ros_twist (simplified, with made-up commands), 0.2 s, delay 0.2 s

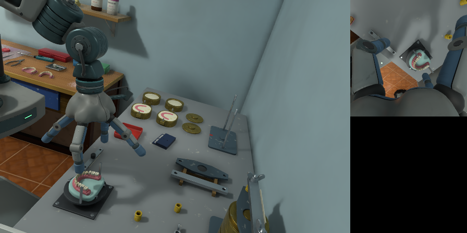R 516 -5 99, 16 -3 -99, 25 -97 7, 124, tips 0 -71 157, 124 0 138, 0 72 158, -124 0 138. Camera 826 -433 504, -25 86 -45, 90 38 22

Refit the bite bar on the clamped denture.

twist: {linear: {x: -0.049, y: 0.067, z: -0.022}, angular: {x: 0.11, y: -0.26, z: -0.05}}
gripper: {position: 0.087}
thumb: {thumb_x: 0.000, thumb_y: 0.039, thumb_z: 0.000}
index: {index_x: 0.000, index_y: 0.000, index_z: 0.000}
middle: {middle_x: 0.000, middle_y: -0.036, middle_z: 0.000}
ring: {ring_x: 0.000, ring_y: 0.000, ring_z: 0.000}
